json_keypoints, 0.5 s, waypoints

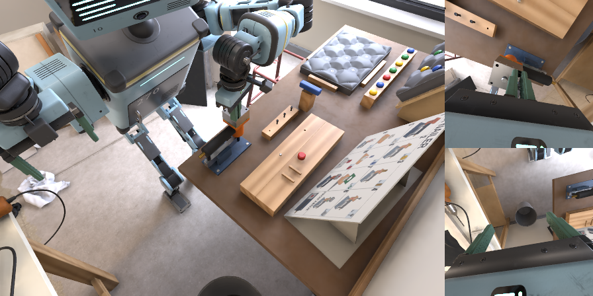R 340 -344 363, 0 0 -100, 0 100 0, 110. L 416 56 188, -1 0 -100, 18 -98 0, 7. Base. Camera 787 -313 768, -45 37 -82, 71 69 -8
{"right": {"points": [339.9, -344.0, 483.1, 340.1, -409.0, 363.1, 340.3, -279.0, 363.1]}, "left": {"points": [417.2, 57.0, 308.4, 418.1, 43.3, 188.5, 413.3, 69.6, 188.4]}, "base": [0.0, 0.0, 0.000]}

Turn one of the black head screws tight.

{"right": {"points": [340.0, -343.9, 482.7, 340.1, -408.9, 362.7, 340.2, -278.9, 362.7]}, "left": {"points": [418.2, 57.3, 309.7, 409.0, 50.9, 189.8, 424.6, 63.5, 189.6]}, "base": [-0.4, 0.2, 0.000]}
